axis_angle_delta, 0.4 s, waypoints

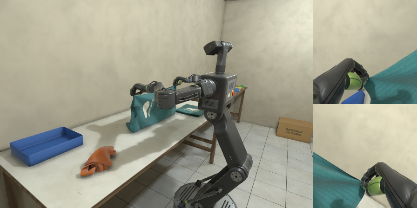R 531 -299 1120, 63 1 -77, 77 2 63, 0, tips 16 46 122, 19 60 126, 4 57 125, -12 53 122, -28 55 109. L 521 304 1122, 64 2 -77, -77 -1 -64, 0, tips 15 -51 120, 21 -57 125, 4 -53 124, -12 -51 122, -28 -54 109. Base. Camera -374 1332 1438, 54 -80 -27, -82 -57 5

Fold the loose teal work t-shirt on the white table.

right position: -2.2 0.0 -2.4; rotation: 0.06 1.00 0.00 0.8; thumb: 0.3 2.4 -1.3; index: 0.0 -2.0 -0.8; middle: 0.1 -0.7 -0.3; ring: 0.0 0.0 0.0; little: 0.0 0.1 0.0
left position: -2.1 0.0 -2.4; rotation: -0.14 0.97 -0.22 0.2; thumb: 0.4 -2.0 -1.2; index: -0.1 1.7 -0.8; middle: 0.1 0.6 -0.3; ring: 0.0 0.0 0.0; little: 0.0 -0.1 0.0
base: 0.0 -0.1 0.0
